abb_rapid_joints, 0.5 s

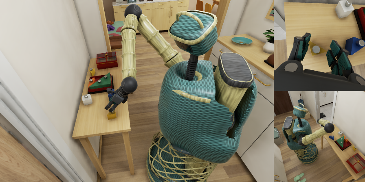R joints 135 12 72 136 83 72 122, 487 115 115, 60 3 -80, 5 -100 0, 56. Torso joints 443. Base. Camera 104 673 775, 26 -72 -65, -95 -30 -5
MoveAbsJ [135.0,11.6,72.4,135.7,83.2,71.9,122.0], vmax, fine, tool0;
g_MoveTo 56.1;
Set_torso [443.5];
Set_base [0.0,0.0,0.0];

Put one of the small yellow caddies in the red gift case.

MoveAbsJ [132.5,9.7,69.6,135.7,78.8,71.2,124.8], vmax, fine, tool0;
g_MoveTo 16.1;
Set_base [0.1,0.0,0.0];
